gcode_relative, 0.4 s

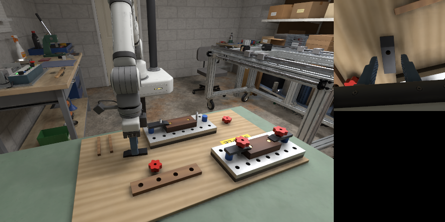R 597 -82 45, 0 0 -100, -99 14 0, 42. Base. Camera 1048 -112 404, -84 26 -47, 30 95 -1

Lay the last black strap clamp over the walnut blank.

G91 G1 X0.9 Y-0.4 Z-4.5
